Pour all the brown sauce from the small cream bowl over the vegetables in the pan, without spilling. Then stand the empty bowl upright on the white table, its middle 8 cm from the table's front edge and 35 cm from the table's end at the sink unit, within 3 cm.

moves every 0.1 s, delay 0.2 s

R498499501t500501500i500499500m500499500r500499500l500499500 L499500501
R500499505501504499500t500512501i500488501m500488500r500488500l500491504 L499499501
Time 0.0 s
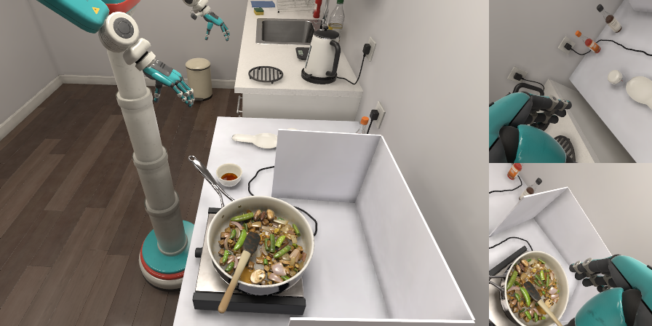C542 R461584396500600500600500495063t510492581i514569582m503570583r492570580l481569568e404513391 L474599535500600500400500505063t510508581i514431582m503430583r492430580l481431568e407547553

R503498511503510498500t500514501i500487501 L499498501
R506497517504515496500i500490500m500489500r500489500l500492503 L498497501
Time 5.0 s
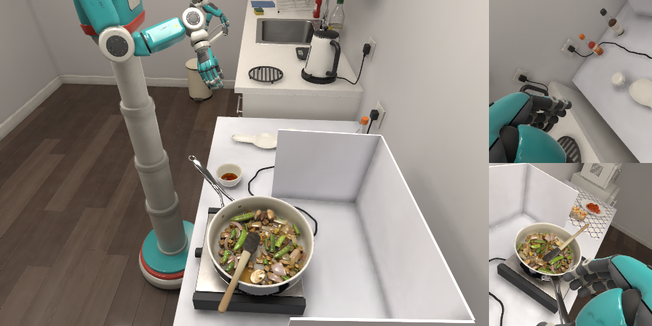C542 R483597443547588505496508400039t510506582i514556583m503555583r492556580l481557572e418570440 L473593535500600500400500505063t510508581i514431582m503430583r492430580l481431568e407555559

R499520499e502521500 L499519499e501522500
R499520499e501521500 L499520499e501522500
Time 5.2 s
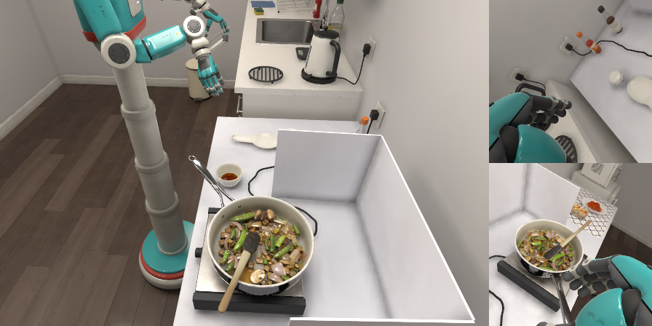C542 R483601443547588505496508400039t510506582i514556583m503555583r492556580l481557572e418575440 L473597535500600500400500505063t510508581i514431582m503430583r492430580l481431568e407560559

R499521499e501521500 L498521499e501522500
R498521499e501522500 L498522499e501522499
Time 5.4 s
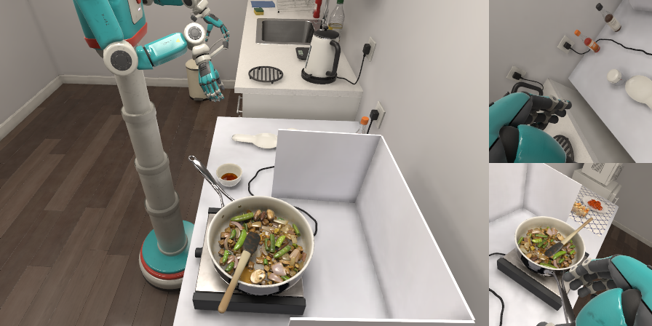C542 R483606443547588505496508400039t510506582i514556583m503555583r492556580l481557572e418579440 L473601536500600500400500505063t510508581i514431582m503430583r492430580l481431568e407564559

R498520499e501522500 L499520499e501522500
R498521498e501522500 L499521499e501522499
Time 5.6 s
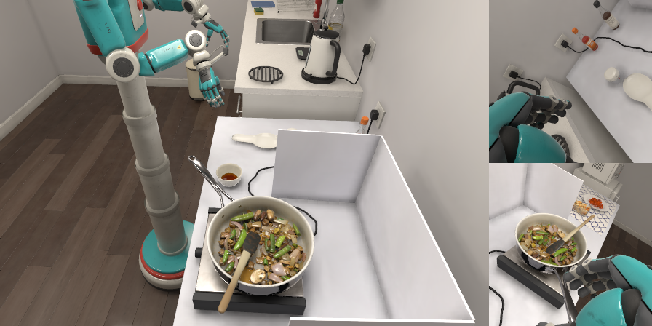C542 R483610443547588505496508400039t510506582i514556583m503555583r492556580l481557572e418584440 L473606536500600500400500505063t510508581i514431582m503430583r492430580l481431568e407569559

R499521498e501521500 L499520499e501522499
R499520499e501521501 L498520499e501521500
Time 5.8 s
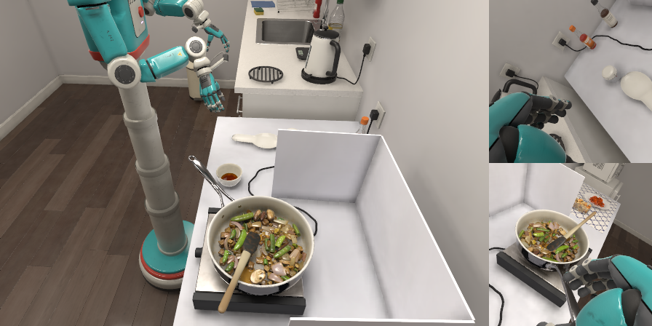C542 R483615443547588505496508400039t510506582i514556583m503555583r492556580l481557572e418588440 L473611536500600500400500505063t510508581i514431582m503430583r492430580l481431568e407573559

R499521499e501521501 L498521499e501522500
R499522499e501522500 L499521499e501522499
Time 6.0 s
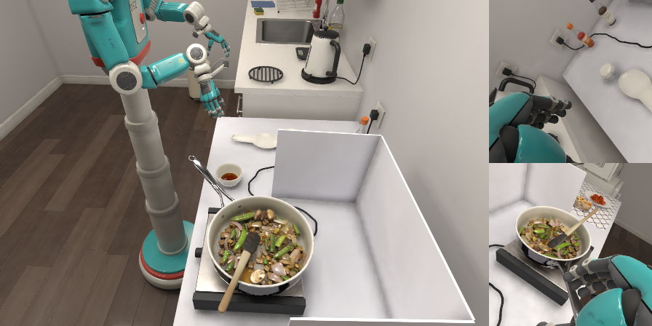C542 R483619443547588505496508400039t510506582i514556583m503555583r492556580l481557572e418593440 L473615536500600500400500505063t510508581i514431582m503430583r492430580l481431568e407578559

R499521499e501521500 L499520499e501522499
R499520499e501521500 L499520499e501521500
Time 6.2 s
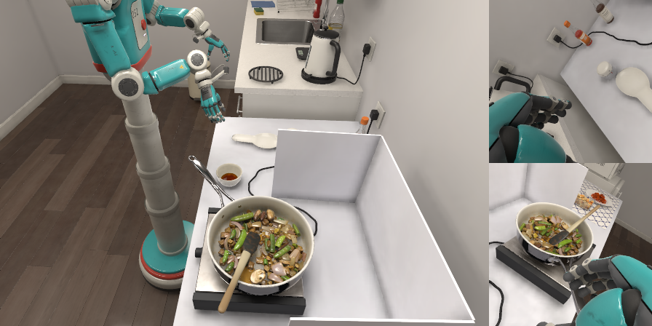C542 R483624443547588505496508400039t510506582i514556583m503555583r492556580l481557572e418597440 L473620536500600500400500505063t510508581i514431582m503430583r492430580l481431568e407582559

R498520499e501521500 L498520499e501521500
R498522499e501521500 L498522499e501522499
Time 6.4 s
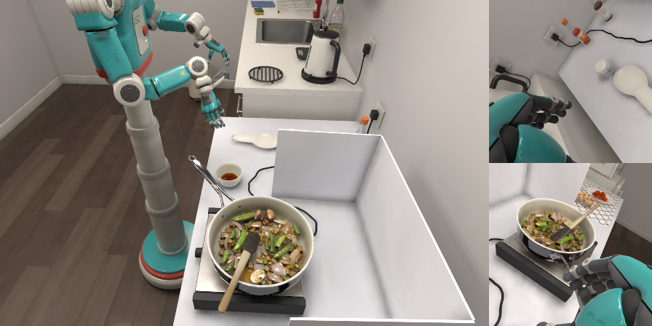C542 R483628443547588505496508400039t510506582i514556583m503555583r492556580l481557572e418602440 L473624536500600500400500505063t510508581i514431582m503430583r492430580l481431568e407587559

R499522499e501521500 L499521499e501522499
R499520499e502521500 L499520499e501522499
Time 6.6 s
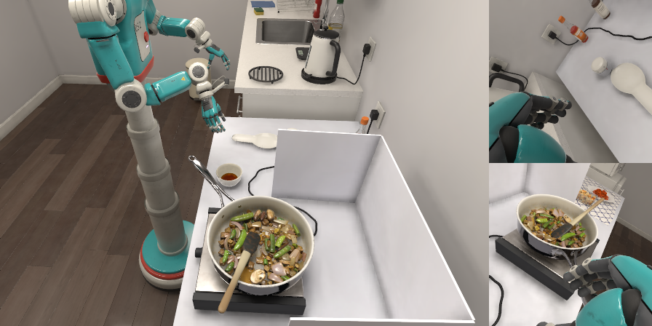C542 R483633443547588505496508400039t510506582i514556583m503555583r492556580l481557572e418606440 L473629536500600500400500505063t510508581i514431582m503430583r492430580l481431568e407591559

R499519499e501521500 L499519499e501521500
R499520499e501521500 L499520499e501521500
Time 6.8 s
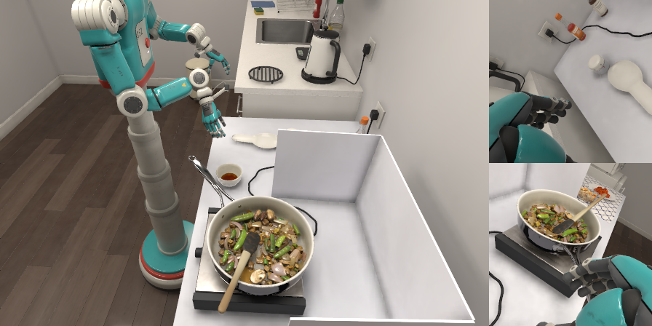C542 R483637443547588505496508400039t510506582i514556583m503555583r492556580l481557572e418611440 L473633536500600500400500505063t510508581i514431582m503430583r492430580l481431568e406596559

R499521499e501521501 L499521499e501522500
R499521499e501522500 L498520499e501522500
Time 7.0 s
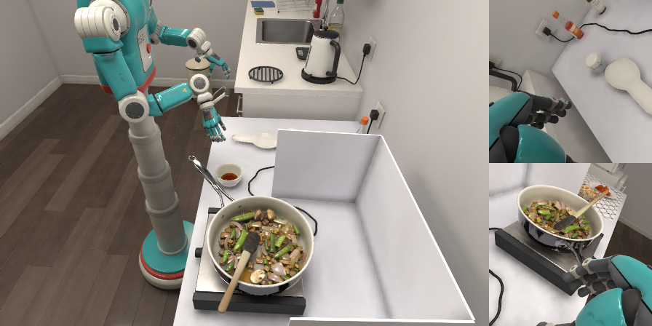C542 R483642443547588505496508400039t510506582i514556583m503555583r492556580l481557572e418615440 L473638536500600500400500505063t510508581i514431582m503430583r492430580l481431568e406600559

R498521499e501522500 L498521499e501522500
R498522499e501522500 L499521499e501522499
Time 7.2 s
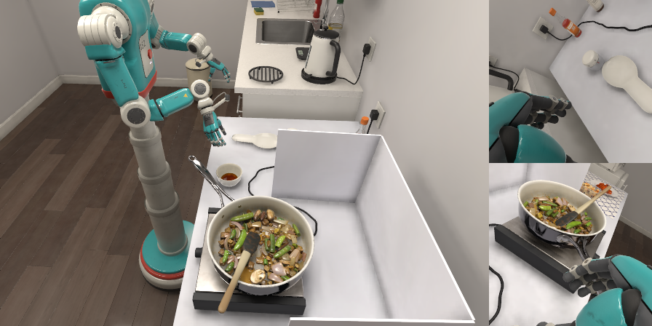C542 R483646443547588505496508400039t510506582i514556583m503555583r492556580l481557572e418620440 L473642536500600500400500505063t510508581i514431582m503430583r492430580l481431568e407605559

R499522499e501521500 L499521499e501522499
R499520499e502521500 L499519499e501521500
